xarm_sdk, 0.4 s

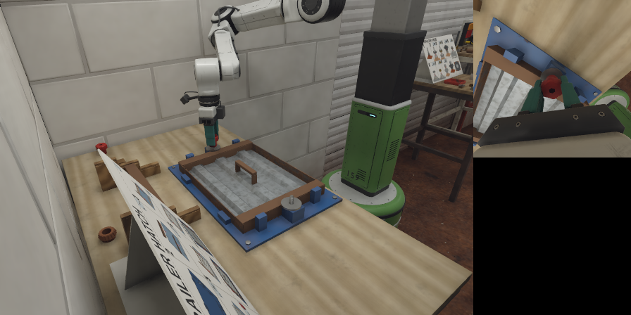R 673 -112 76, -1 0 -100, -71 -71 1, 35. Base. Camera 1095 696 493, -47 -74 -48, -83 55 -4
arm.set_servo_cartesian([673.5, -112.5, 76.3, 179.7, 0.3, -45.1])
arm.set_gripper_position(319)
base.move(0.0, 0.0, 0.0)

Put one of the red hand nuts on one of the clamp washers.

arm.set_servo_cartesian([673.6, -112.4, 73.9, 180.1, -0.1, -93.4])
arm.set_gripper_position(0)
base.move(-0.1, 0.0, 0.0)
